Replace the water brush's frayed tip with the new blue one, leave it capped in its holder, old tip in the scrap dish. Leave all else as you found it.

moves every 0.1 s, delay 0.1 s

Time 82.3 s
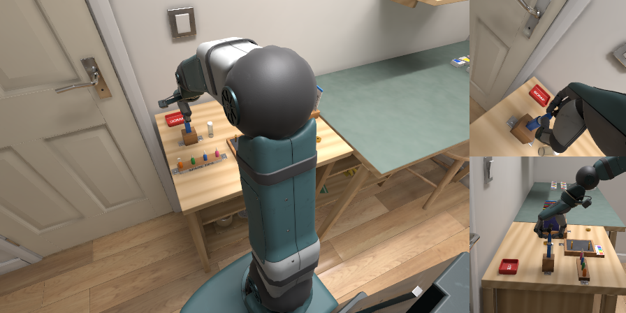C548 R459619399500600500457500591003t519534605i518559607m507544572e510532301

hold
Rt498510496
Rt498510495i502489494
Ri503489494
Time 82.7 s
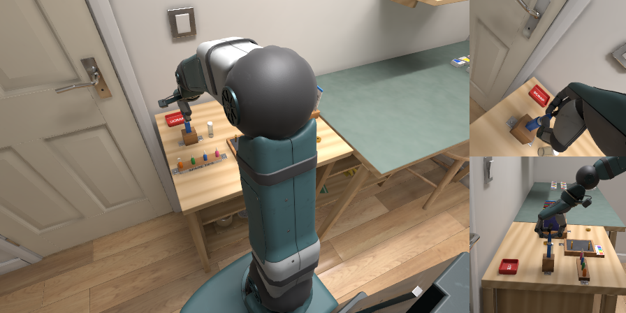C548 R459619399500600500458500591001t518535606i518558609m507544572e510532301

Rt498511495
Ri502488494
Rt498511495
hold
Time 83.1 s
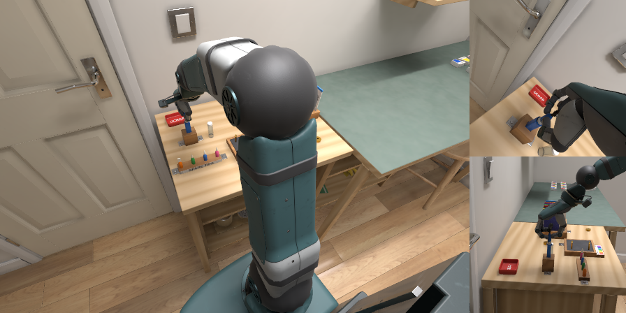C548 R459619399500600500458500591000t517536606i523557609m507544572e510532301

Rt495500500i502499499
Rt494499499i503501499
Rt493497499i504504499
Rt498498500i502504500
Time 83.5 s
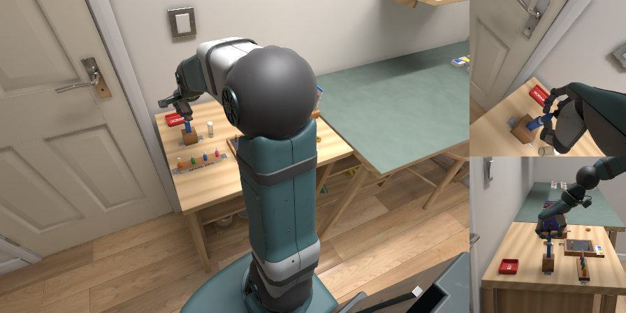C548 R459619399500600500458500591000t512535606i525557608m507544572e510532301

Rt503498500i498504500
Rt507498500i493503500
Rt509498500i492502500
Rt506500500i494500500
